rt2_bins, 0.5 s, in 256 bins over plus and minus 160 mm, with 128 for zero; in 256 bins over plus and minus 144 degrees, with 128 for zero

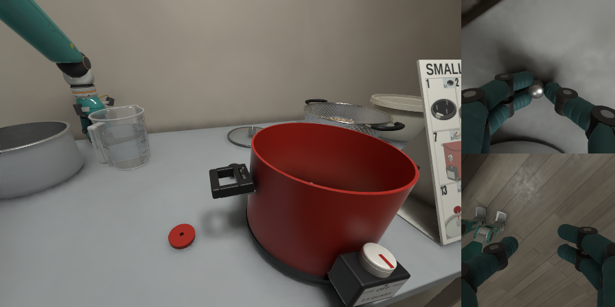R 441 -374 301, -1 0 -100, 31 -95 0, 40, tips 0 -29 146, 12 28 147, -12 28 147. L 246 747 19, 1 -1 -100, 47 -88 1, 11, tips 0 14 146, 12 -13 147, -12 -14 147. Base. Head 46 29. Camera 171 65 272, 61 63 -48, 72 -70 0

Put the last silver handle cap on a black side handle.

0 128 128 128 128 128 128 174 128 128 128 128 128 128 128 128 128 128 128 128 128 128 128 255 128 119 124 128 135 125 128 136 124 128 128 128 128 128
